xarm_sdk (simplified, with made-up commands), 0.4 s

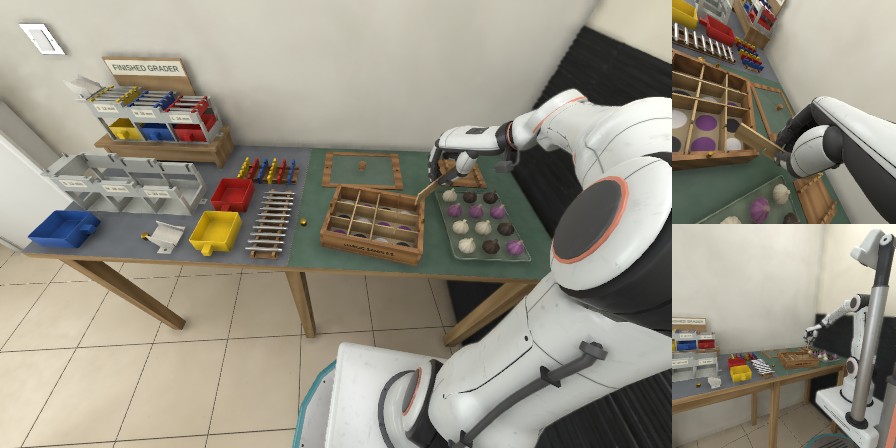R 612 -40 147, 15 5 -99, 63 77 13, 0, tips 21 57 176, 33 76 178, 8 76 177, -14 60 80, -32 60 72. Base. Camera 17 168 614, 63 10 -77, 16 -99 0
arm.set_servo_cartesian([612.5, -40.2, 146.7, 172.3, 4.8, 140.1])
arm.set_gripper_position(0)
arm.move_thumb(21.0, 56.8, 175.5)
arm.move_index(33.0, 76.2, 177.8)
arm.move_middle(8.3, 76.3, 177.5)
arm.move_ring(-14.5, 60.5, 79.7)
arm.move_little(-31.5, 59.8, 72.3)
base.move(0.0, 0.0, 0.0)

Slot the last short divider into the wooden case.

arm.set_servo_cartesian([527.2, 36.1, 146.3, 173.6, 4.7, 164.6])
arm.move_thumb(24.3, 80.4, 166.0)
arm.move_index(30.3, 63.4, 172.7)
arm.move_middle(7.9, 64.8, 172.1)
arm.move_ring(-14.8, 60.8, 79.6)
arm.move_little(-31.0, 59.8, 72.1)
base.move(-0.1, 0.0, 0.0)
